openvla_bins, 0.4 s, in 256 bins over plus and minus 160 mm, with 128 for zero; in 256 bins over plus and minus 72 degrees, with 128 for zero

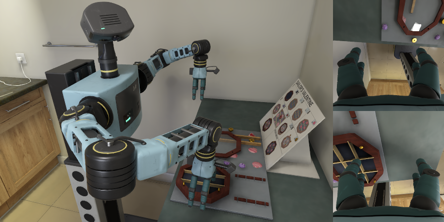R 116 251 752, 2 89 45, -40 42 -81, 112, tips 19 -65 131, 19 66 131, -19 66 131, -19 -66 131. L 162 -92 1167, 3 90 44, -21 43 -88, 112, tips 19 66 131, 19 -66 131, -19 -66 131, -19 66 131. Base. Camera 662, -4 -90 -44

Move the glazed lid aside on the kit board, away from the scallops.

151 95 182 137 157 154 255 128 128 128 128 128 128 128 128 128 128 128 128 147 149 122 121 94 120 255 128 128 128 128 128 128 128 128 128 128 128 128 128 128 128
